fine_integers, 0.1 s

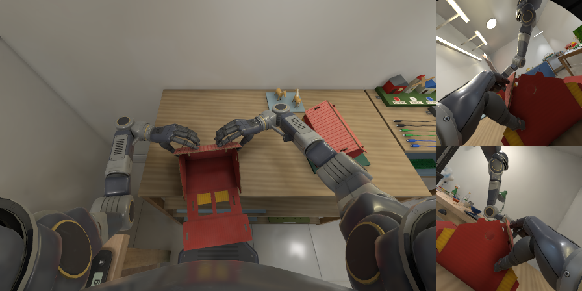R 436 -37 964, -39 67 -63, -24 59 77, 92, tips 19 -6 125, 20 103 125, 4 100 125, -12 98 121, -28 99 105. L 420 112 966, -22 -74 -63, 9 63 -77, 95, tips 18 11 123, 21 -99 126, 4 -98 125, -12 -96 122, -28 -96 107. Base. Head 0 58. Camera 104 1 1509, 53 0 -85, 0 -100 0
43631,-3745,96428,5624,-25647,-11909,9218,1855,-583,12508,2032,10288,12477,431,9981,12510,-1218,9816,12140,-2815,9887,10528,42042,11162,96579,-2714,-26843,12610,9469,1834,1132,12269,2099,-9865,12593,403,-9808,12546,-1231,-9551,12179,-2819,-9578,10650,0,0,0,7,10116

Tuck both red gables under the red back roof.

43199,-3403,95650,6093,-26144,-11171,7718,1523,-94,12606,2083,10207,12505,429,10019,12512,-1226,9885,12145,-2813,9888,10538,41728,10701,95858,-3126,-27381,11744,9068,1512,875,12283,2128,-9656,12554,401,-9779,12545,-1236,-9608,12172,-2818,-9573,10654,-10,8,-2,23,10112
